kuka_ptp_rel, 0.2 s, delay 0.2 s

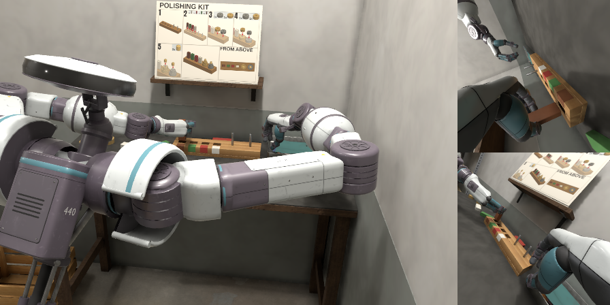R joints -47 122 79 89 127 -32 -40, 882 -249 909, 24 29 -93, 60 71 38, 25, tips 21 35 153, 30 80 155, 5 81 154. L joints 130 52 -106 118 -3 -43 16, 858 131 917, 94 25 -24, -26 97 -1, 25, tips 21 -35 153, 29 -80 154, 6 -81 154. Torso joints 276. Base. Camera -619 -655 1582, 84 33 -43, 37 -93 3

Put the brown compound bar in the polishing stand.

L: PTP_REL {A1 -0.53, A2 -0.05, A3 0.14, A4 -0.12, A5 -0.50, A6 -0.03, A7 0.14}
L: GRIP(9.7)
